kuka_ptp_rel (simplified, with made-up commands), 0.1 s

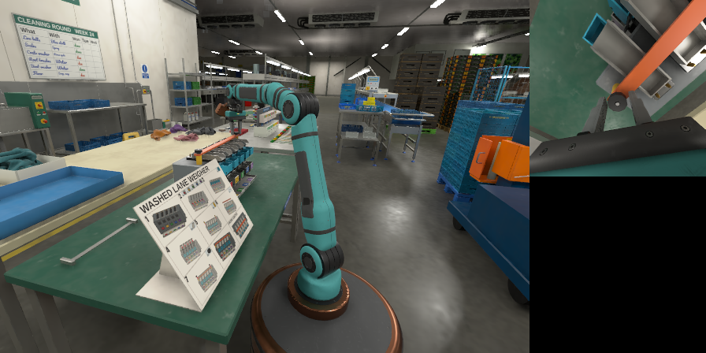R joints -20 14 76 0 90 -4, 756 249 263, -1 -1 -100, -40 92 0, 39. Base. Camera -708 437 531, 91 -23 -34, -24 -97 2

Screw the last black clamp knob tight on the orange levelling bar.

PTP_REL {A1 -0.08, A2 -0.01, A3 0.03, A4 -0.32, A5 -0.13, A6 -11.97}
